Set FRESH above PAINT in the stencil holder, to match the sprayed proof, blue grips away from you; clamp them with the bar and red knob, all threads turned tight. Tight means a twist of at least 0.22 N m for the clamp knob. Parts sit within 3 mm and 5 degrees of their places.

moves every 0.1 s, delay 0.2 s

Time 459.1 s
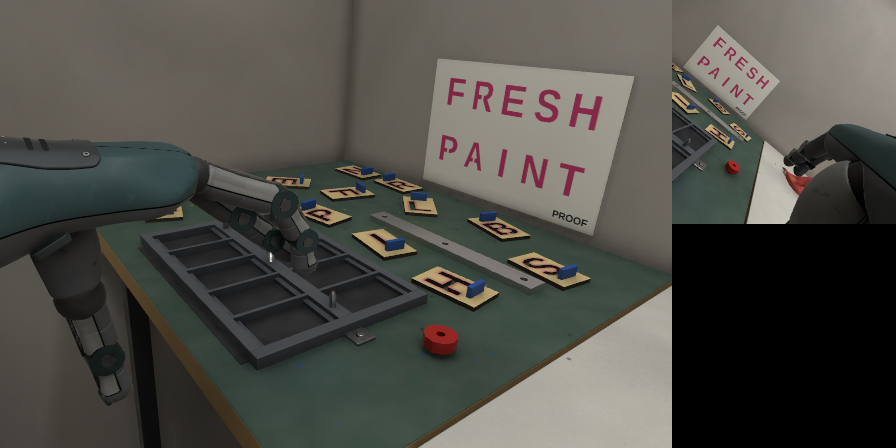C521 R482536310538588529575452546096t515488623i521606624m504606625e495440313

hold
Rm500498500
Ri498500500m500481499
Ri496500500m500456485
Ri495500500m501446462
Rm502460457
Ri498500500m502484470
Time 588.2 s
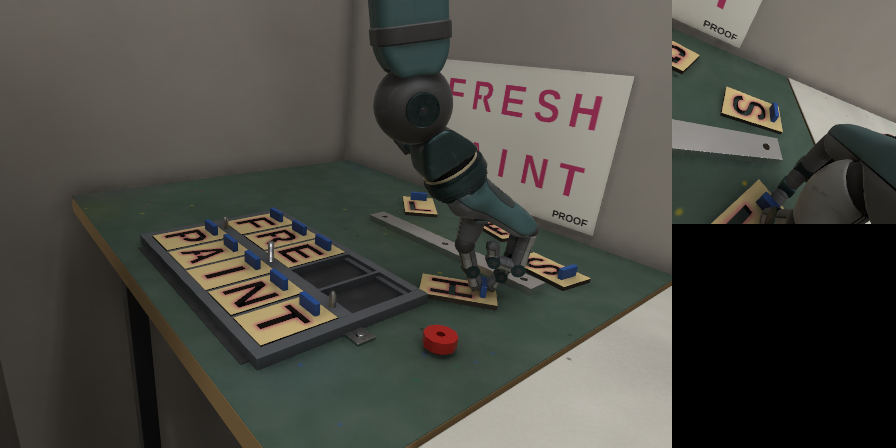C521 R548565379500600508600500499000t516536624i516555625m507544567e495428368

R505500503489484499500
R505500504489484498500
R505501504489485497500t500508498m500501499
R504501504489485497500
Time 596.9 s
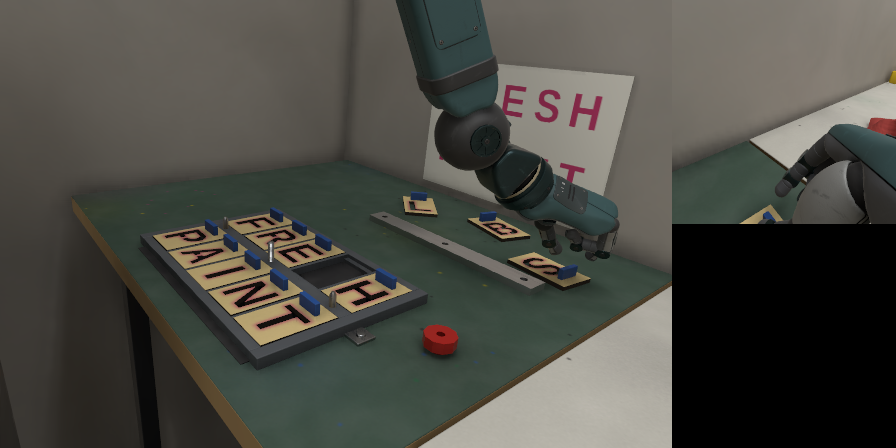C521 R580559391533581549587493452014t515526624i515568625m506543574e493444371

R500512500
R500508500
R500504499
hold
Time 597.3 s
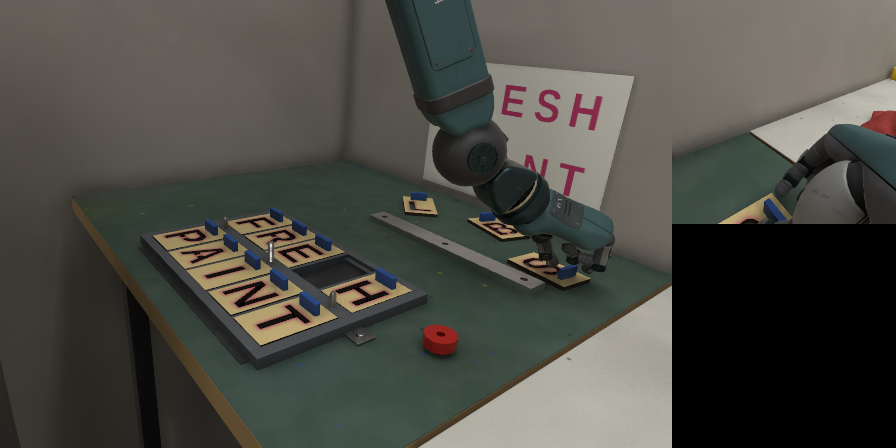C521 R580564391533581549588494452014t515526624i515568625m506543574e491450371

hold
Rt500503500i500496500
hold
Rt500503500i500495500
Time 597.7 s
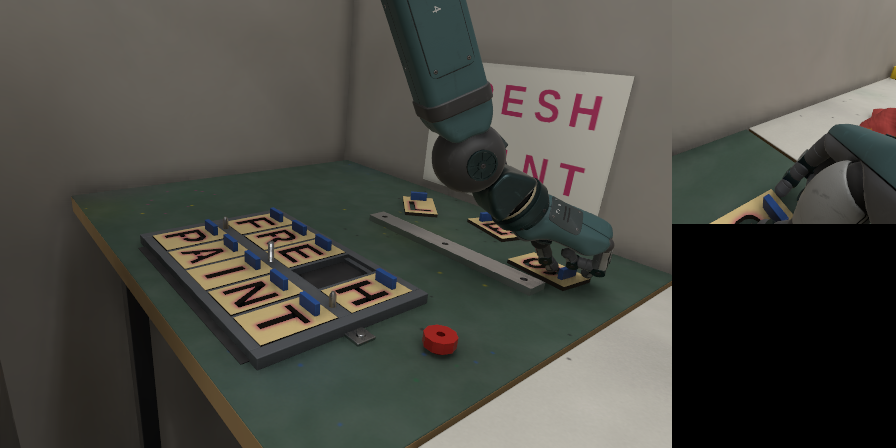C521 R580565391533581549587493452014t515526624i515568625m506543574e491451371

Rt500503500i500495500
Ri501495500
Rt500503501i501495500
Ri501495500
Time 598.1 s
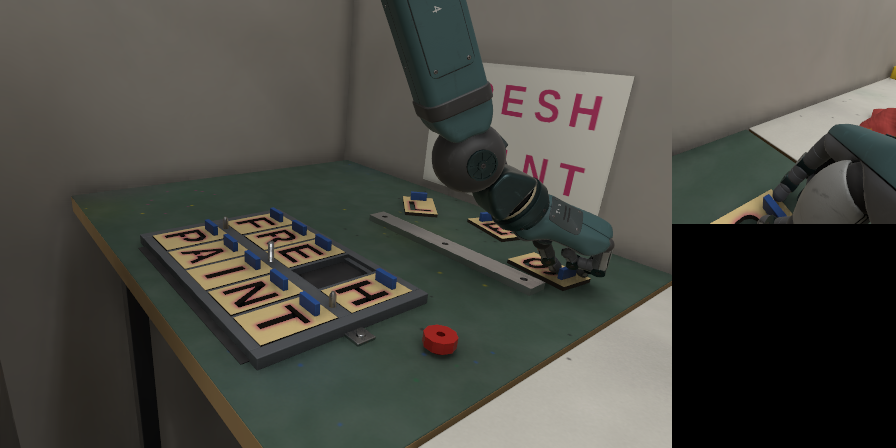C521 R580565391533581549587493452007t515530624i515561625m506543574e491451371

Rt500504500i500495500
Rt499506500i500495500
Rt500503499i500498499
Rt500505498i501495497m500500499
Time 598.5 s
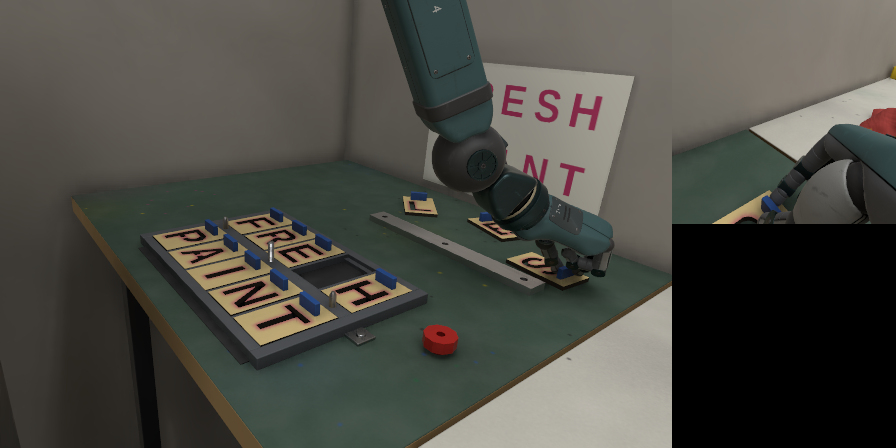C521 R580565391533581549587493452001t516533625i516556626m506543574e491451371

Rt501509497i502491496m500500497
R500500501499499500500t501509497i502491497
R501499504495496502500m500500497
R502499507491492505500i501492497m500500497
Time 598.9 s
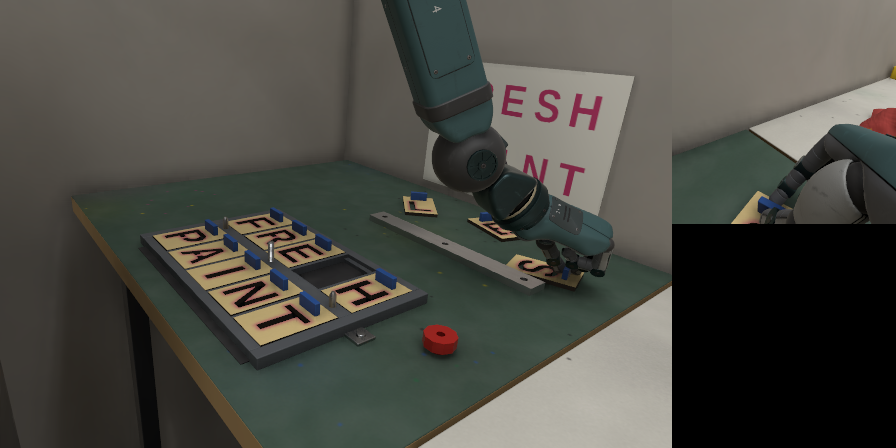C521 R580565391533581549587493452000t516536624i517554625m506543572e491451371

R504498509488489506500m500500497
R504498510487487506500m500500497
R504498511486486505500
R503499512487486505500m500500497
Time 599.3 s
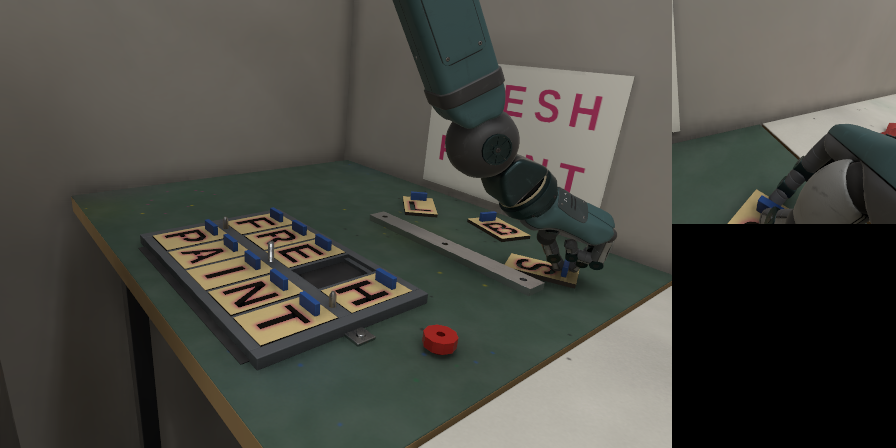C521 R580565394523588541593493464000t516536624i517554625m506543568e491450372

R503500512487485504500
R503500512487485503500m500500497
R503499512488485502500
R503499513488485501500
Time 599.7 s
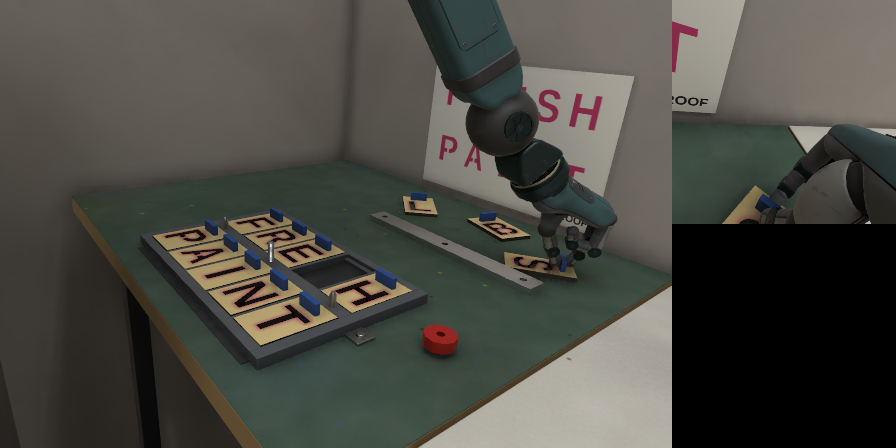C521 R581565398511596526599493485000t516536624i517554625m506544565e491450374

R503500513488484500500m500501499
R502500513488484499500
R502500513488484499500
R502500513489484498500
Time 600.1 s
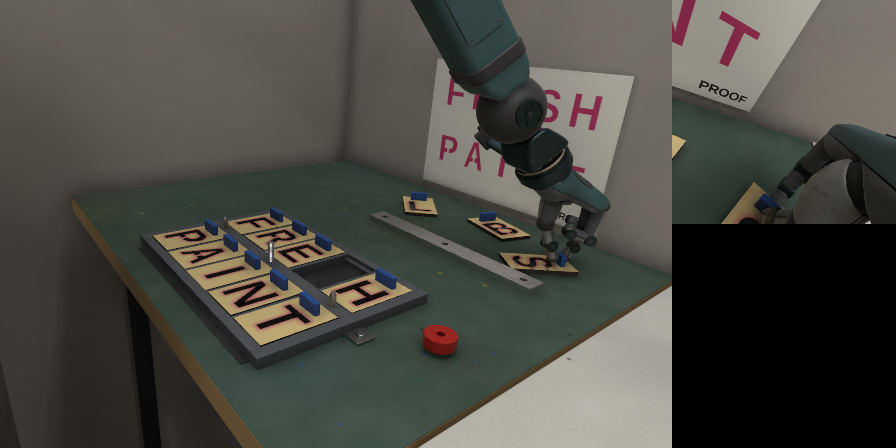C521 R582565402506599511599493509000t516536624i517554625m507544563e489453377

R502501512489484498500
R501501512489485497500
R501501513489484496500
R501501513489484495500
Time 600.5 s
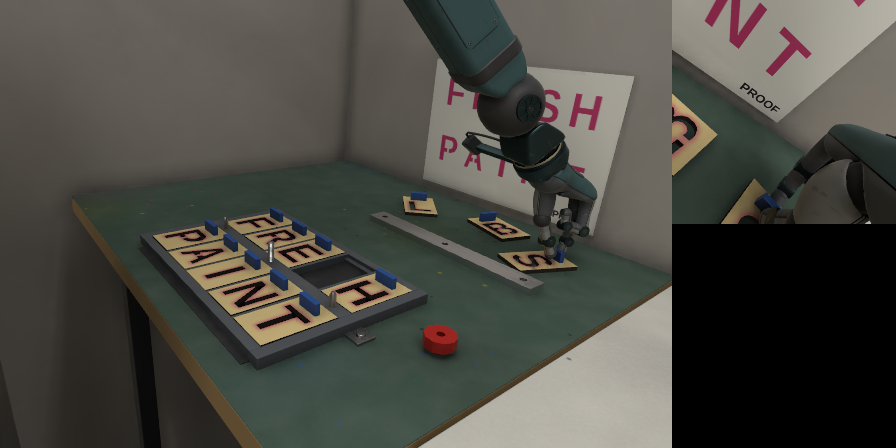C521 R583565407508600496595493532000t516536624i517554625m507545563e487457379

R500501512489485495500
R500501511490486494500
R500502510491488494500
R500501507493490496500
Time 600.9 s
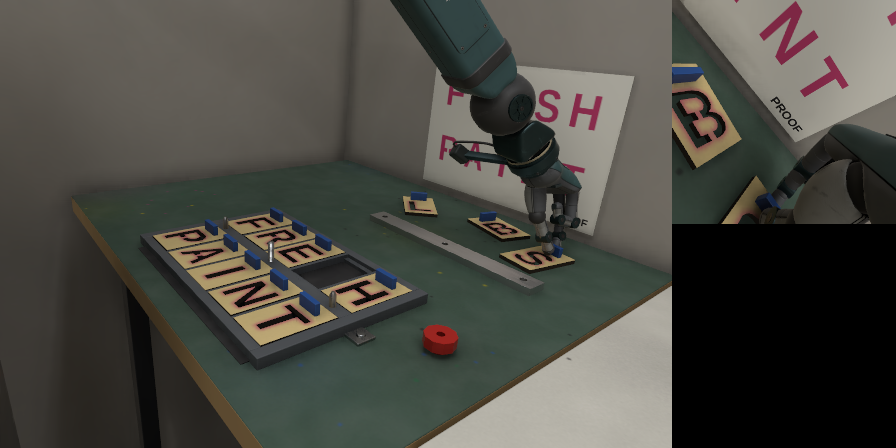C521 R583565411518597484585493553000t516536624i517554625m507545563e485460382

R500497504496495498500
R500492502
R500484501
R500479500
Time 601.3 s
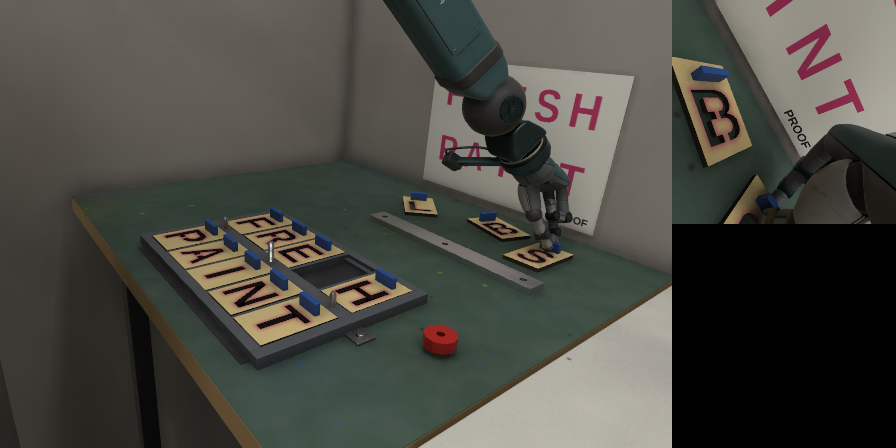C521 R584564413526594479577493563000t516536624i517554625m507545563e485460383

R500484500500500500500
hold
hold
hold
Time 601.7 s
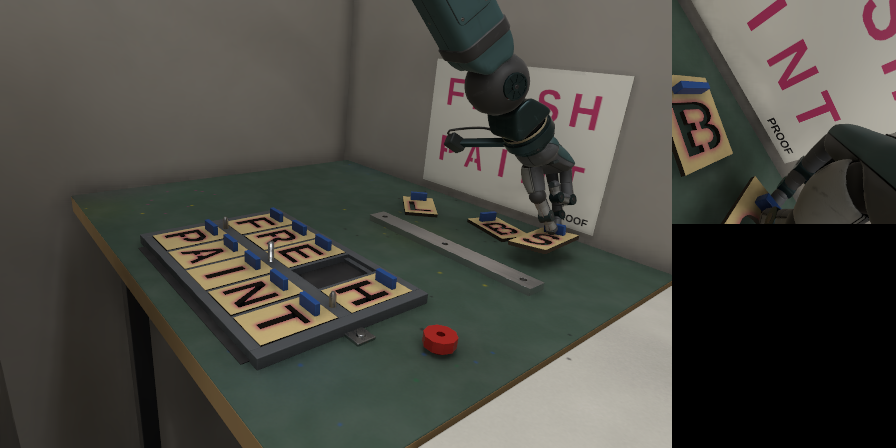C521 R583558414526594479577493563000t516536624i517554625m507545563e488449385

R494499498
R487499496
R476498494501500499500
R466497492
R456496489501501499500
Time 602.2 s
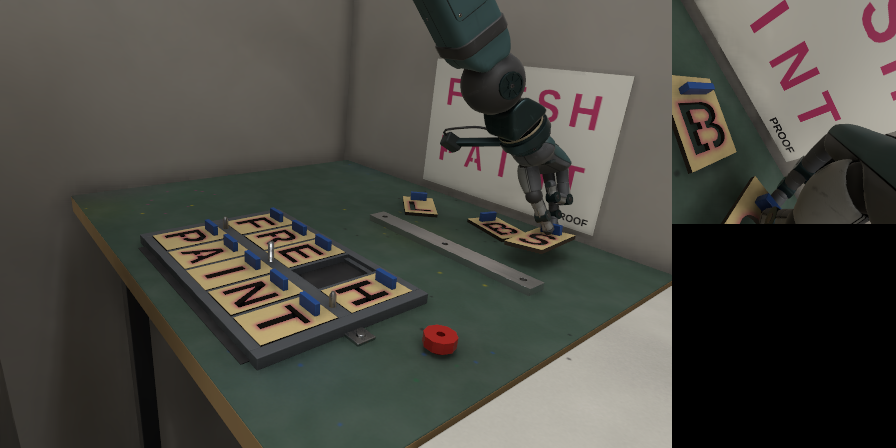C521 R581558413526594479577493563000t516536624i517554625m507545563e489445385

R450496487
R448496486
R447496487501500500500
R447496487501501499500
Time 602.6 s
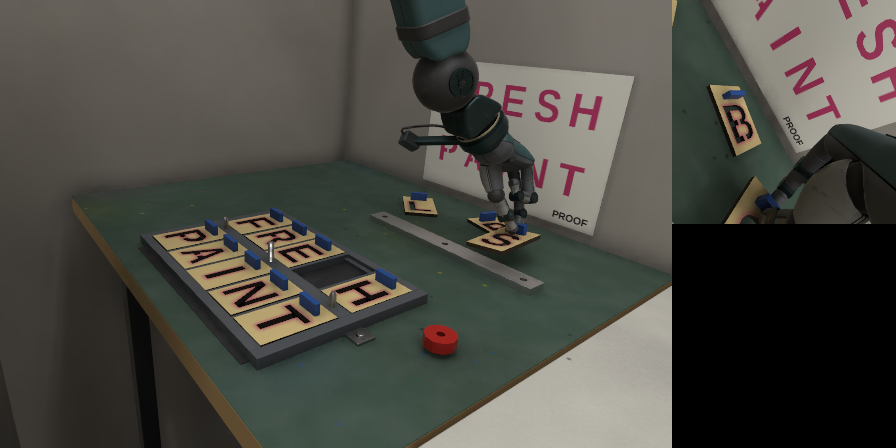C521 R565557408527594480578491562000t516536624i517554625m507545563e491430386

R448496486
R448496486501501499500
R447497486
R448499486
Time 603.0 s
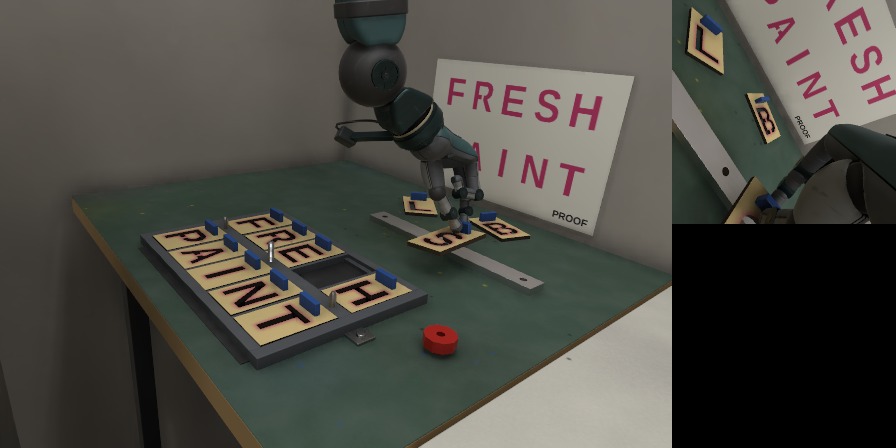C521 R543555402529594481578489561000t516536624i517554625m507545563e491421386

R449503486500500500500
R454508488501501499500
R461511490
R473510493
